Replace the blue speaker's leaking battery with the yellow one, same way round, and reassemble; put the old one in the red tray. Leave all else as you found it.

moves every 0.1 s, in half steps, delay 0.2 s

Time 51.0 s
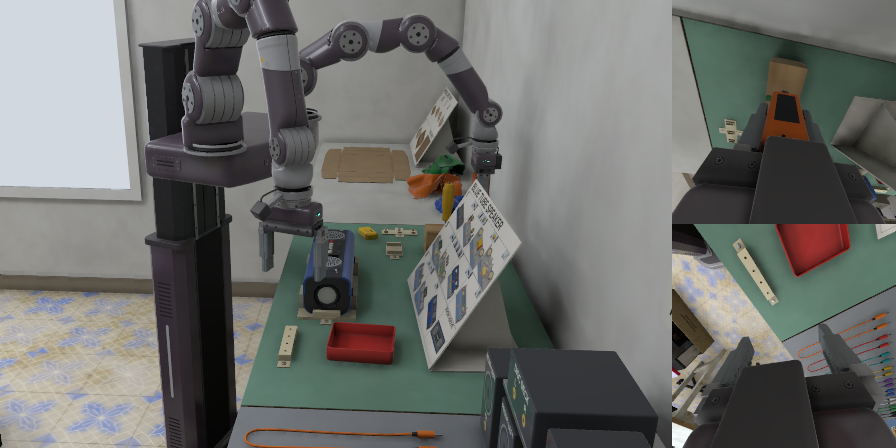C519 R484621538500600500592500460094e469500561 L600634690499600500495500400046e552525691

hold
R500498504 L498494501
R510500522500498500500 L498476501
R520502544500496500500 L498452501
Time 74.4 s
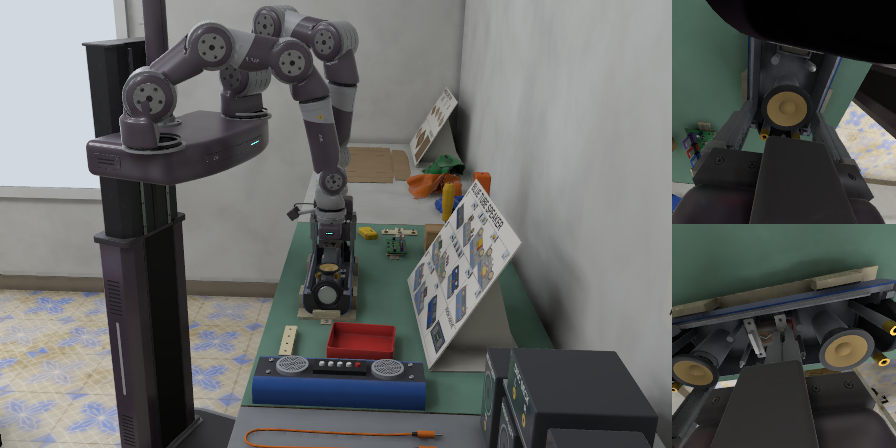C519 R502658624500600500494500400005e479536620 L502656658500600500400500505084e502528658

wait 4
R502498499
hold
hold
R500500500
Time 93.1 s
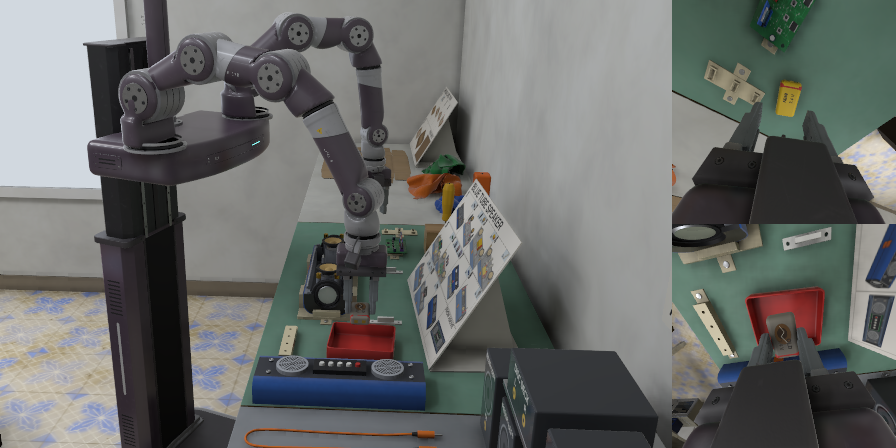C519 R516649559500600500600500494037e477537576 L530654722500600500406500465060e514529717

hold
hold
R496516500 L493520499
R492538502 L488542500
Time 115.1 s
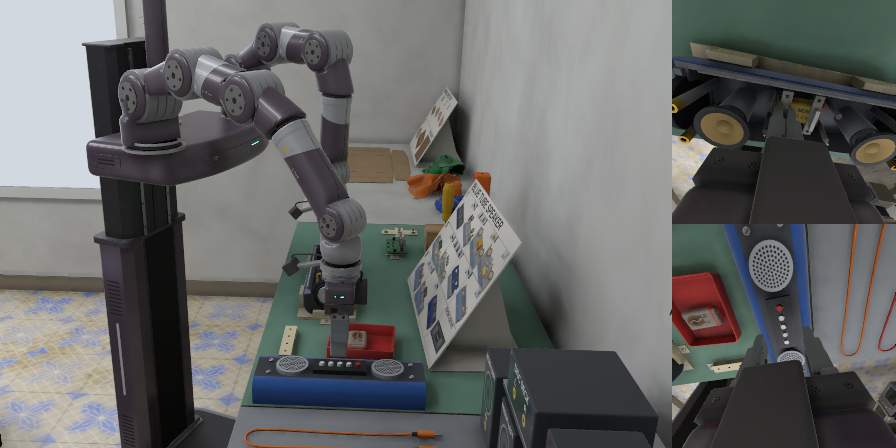C519 R505647520499600500493500400052e467544555 L501660635500600500495500400005e498532640

L500516504
L500518504
L501500502
hold
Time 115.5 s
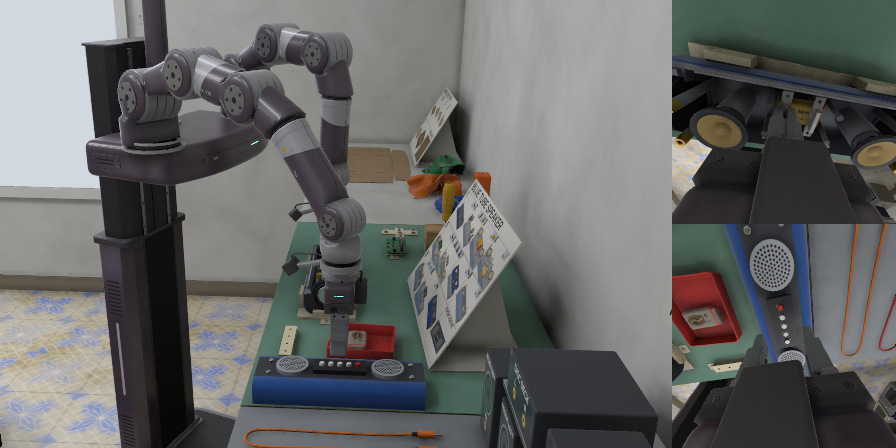C519 R505647520500600500493500400052e467544556 L501661635500600500495500400005e499533639

hold
hold
hold
hold
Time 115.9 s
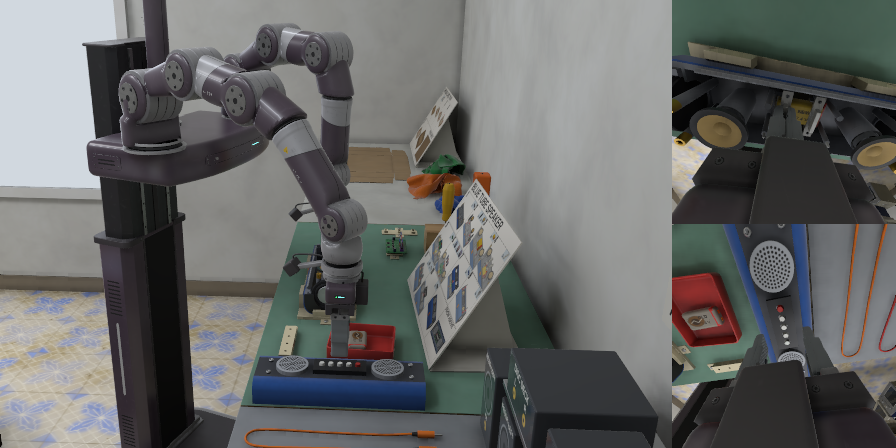C519 R505648520499600500493500400052e467544556 L501661635500600500495500400005e498533639

R499516503 L500498504
R499534503 L500496504
R497544504
R499540503
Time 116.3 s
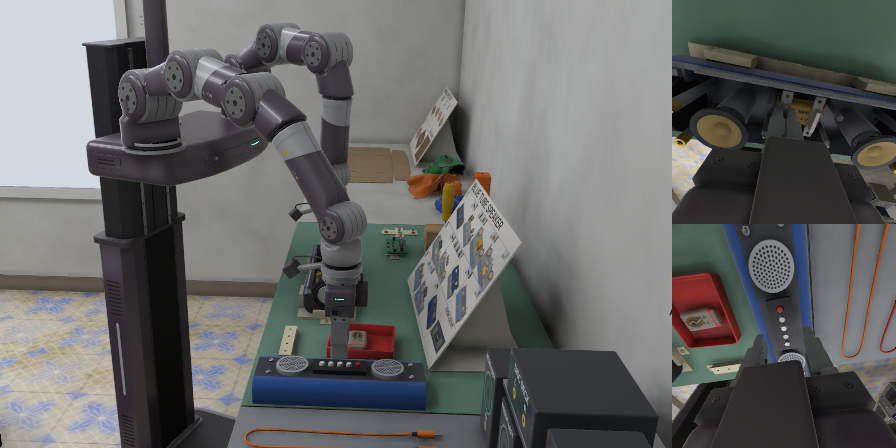C519 R505650520499600500493500400052e467545555 L501661635500600500495500400005e498533639

R499532503
R499522503
R499510503
hold
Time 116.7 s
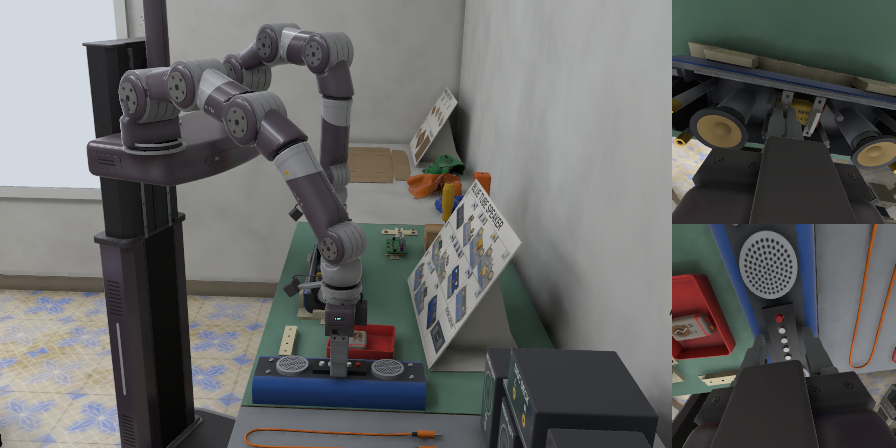C519 R505658520499600500493500400052e467554555 L501661636500600500495500400005e498533639

hold
hold
R497498504500500500460
R497498504500500500460
R499498503500500500463
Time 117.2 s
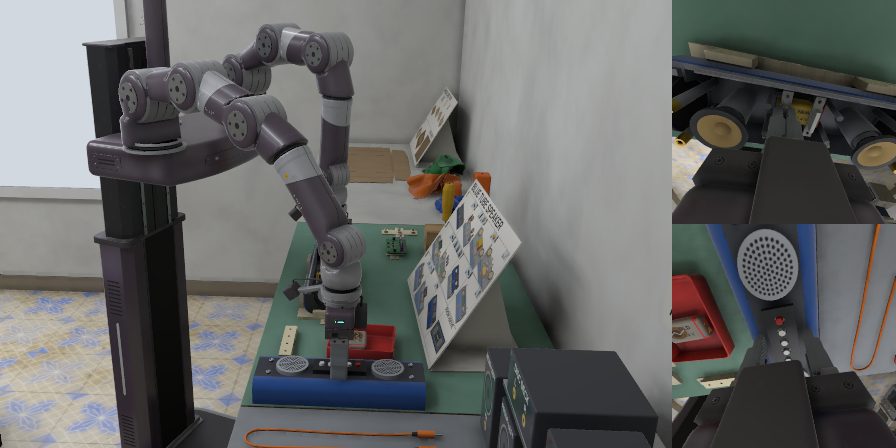C519 R505659520499600500493500400052e467555555 L501661636500600500495500400005e498533639

hold
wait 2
L499498503
hold
hold
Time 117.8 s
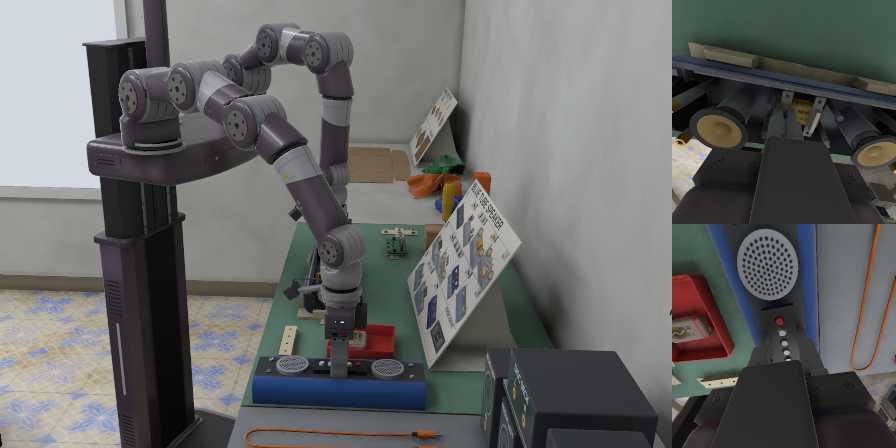C519 R505659520499600500493500400038e467555555 L501661636500600500495500400005e498533639

hold
hold
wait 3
L499498503500500500515
hold
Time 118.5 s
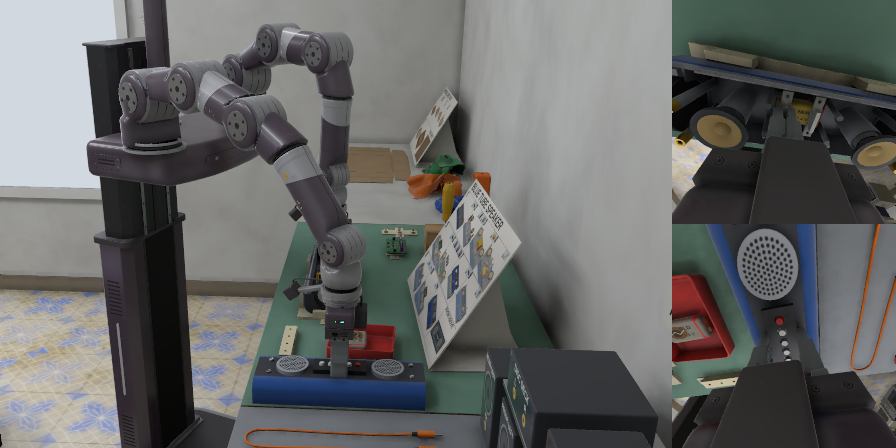C519 R505659520499600500493500400038e467555555 L501661636500600500495500400005e498533639

hold
hold
L498494501
L499472503
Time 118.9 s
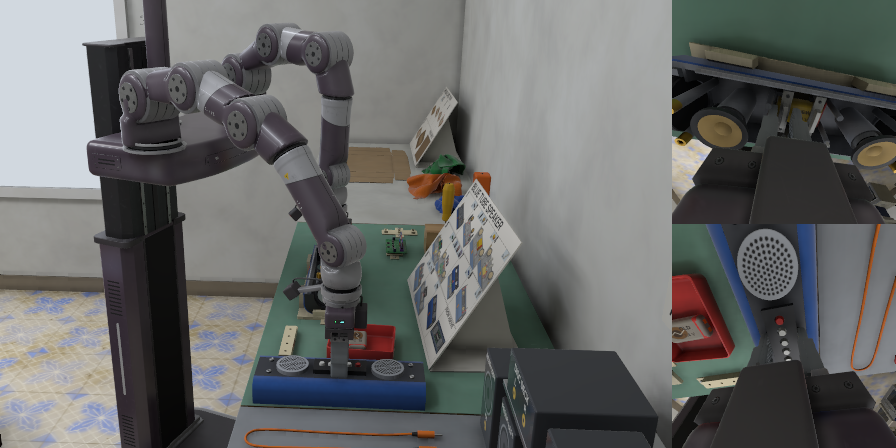C519 R505659520499600500493500400038e467555555 L501661636500600500495500400020e498533639

L499448503
L501426502
L503420505501504502500
L515432528507518508500
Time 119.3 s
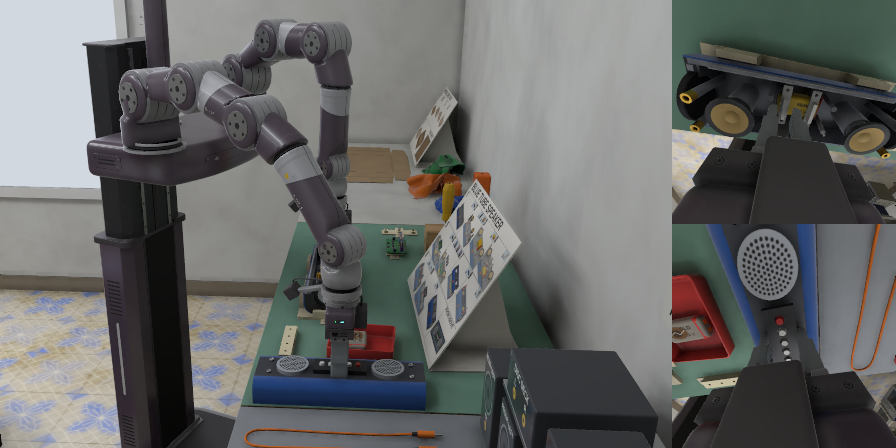C519 R505659520499600500493500400038e467555555 L501654636500600500495500400020e497528641

L532454553509536513540
L550476575504554511540
L561492585498564508540
L566500591496568505512
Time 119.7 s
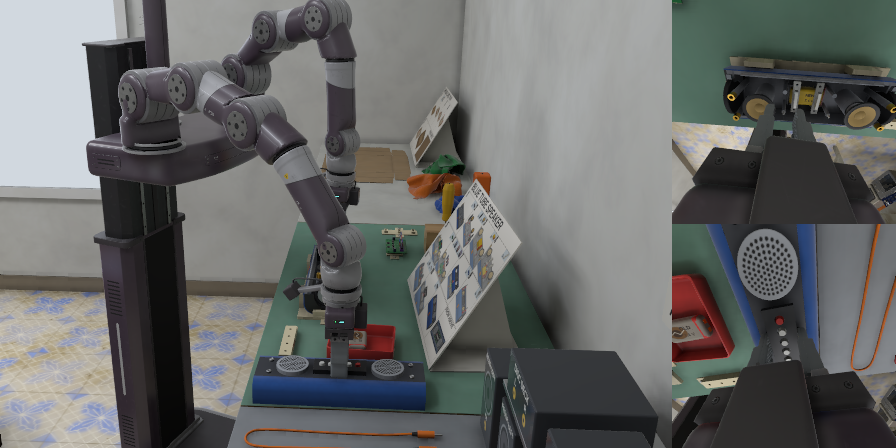C519 R505659520499600500493500400038e467555555 L506641642495600504478503402044e498515648

L566502591494570501500
L566506591492570498500
L566512591493568495500
L566516591494568494500
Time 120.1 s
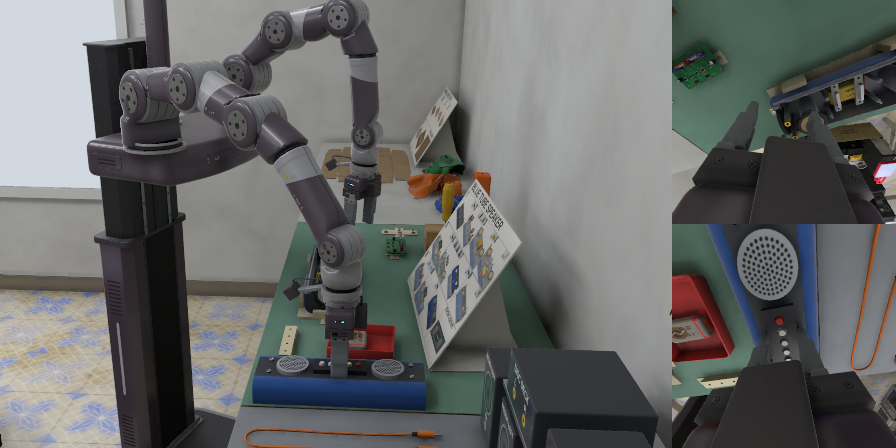C519 R505659520499600500493500400038e467555555 L520641660493600502435497424071e508515664

L566520591496568493500
L566522591498568492500
L565524590501568493500
L559528582502562495500
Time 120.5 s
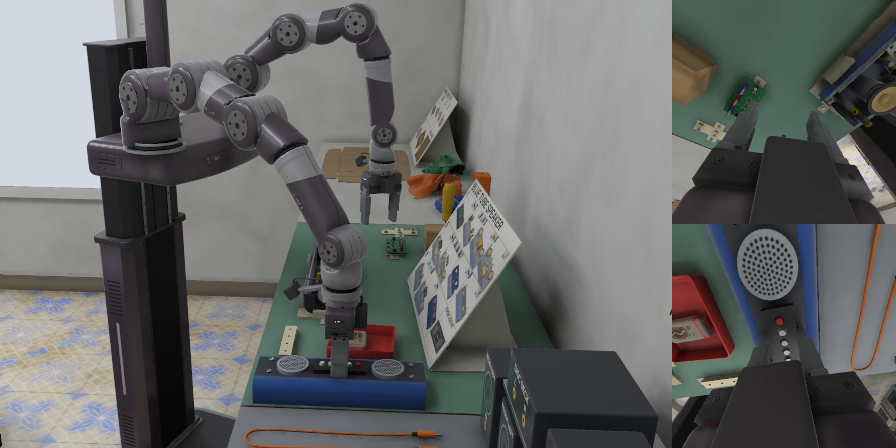C519 R505659520499600500493500400038e467555555 L532645676496600499409496458071e516519680

L549532569501552497500
L529536541501530497500
L511534517501512497500
L500522504
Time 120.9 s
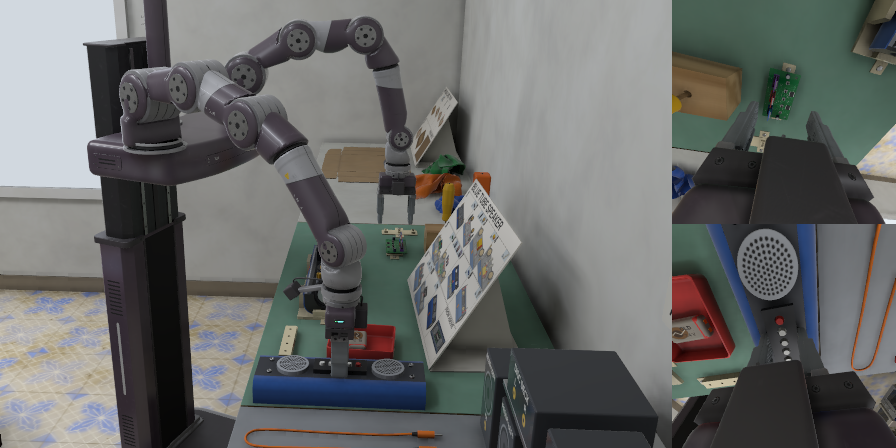C519 R506659521499600500493500400038e467555555 L545651693499600499400499503071e520527693

hold
hold
hold
hold
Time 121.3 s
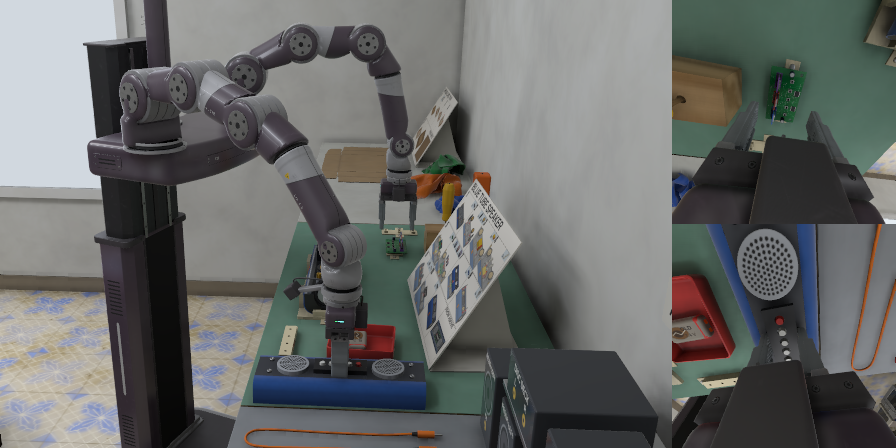C519 R506659521499600500493500400038e467555555 L546655694499600499400499505071e522532695

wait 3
L499498498
hold
hold
L498502501
L497520499502500499500
